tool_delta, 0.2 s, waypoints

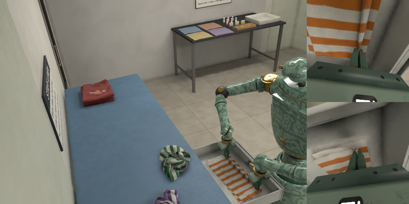R 378 1281 1358, 4 100 -3, 95 -3 32, 4. L 489 1281 1083, 2 100 6, 95 -3 31, 3. Base. Camera 1986, -5 51 86, 100 9 0

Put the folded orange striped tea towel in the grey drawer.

R501500502500500500496 L499500502500500500502 B500500500
